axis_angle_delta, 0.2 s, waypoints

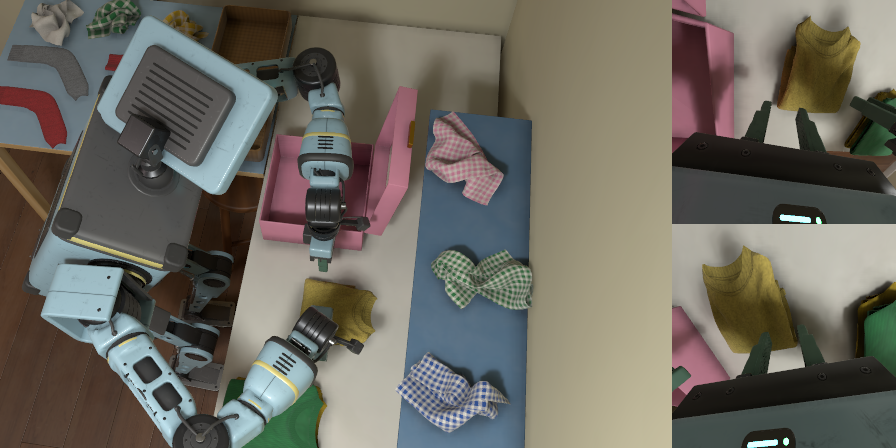R 470 -176 858, 1 24 -97, 0 -97 -24, 37. L 455 -8 907, 1 -15 -99, -1 -99 15, 36. Base. Camera 578 -639 2399, -7 43 -90, 99 13 -1

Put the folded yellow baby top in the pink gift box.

right position: 0.0 0.1 -0.1; rotation: 1.00 -0.04 -0.07 0.4
left position: 0.4 -0.5 -1.2; rotation: -1.00 0.04 0.00 1.5
base: 0.0 0.0 0.0
